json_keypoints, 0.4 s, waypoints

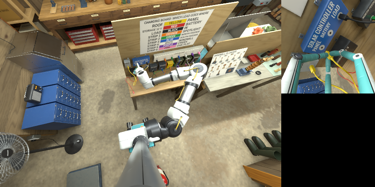R 638 -129 248, 79 0 -62, -62 0 -79, 6, tips 0 -6 197, 10 5 198, -9 6 198. Base. Camera 40 -22 1042, 36 -9 -93, -24 -97 0
{"arm": {"points": [543.6, -128.9, 322.0, 645.9, -128.5, 257.9, 629.8, -128.6, 237.6], "thumb": [0.0, -5.5, 196.9], "index": [10.3, 5.3, 198.3], "middle": [-9.5, 5.5, 198.1]}, "base": [0.0, 0.0, 0.000]}

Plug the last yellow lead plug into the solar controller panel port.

{"arm": {"points": [555.0, -133.6, 326.9, 657.9, -129.7, 263.3, 637.6, -130.6, 238.5], "thumb": [0.0, -3.5, 196.0], "index": [-17.7, 0.2, 187.3], "middle": [17.6, 0.3, 186.2]}, "base": [0.0, 0.3, 0.000]}
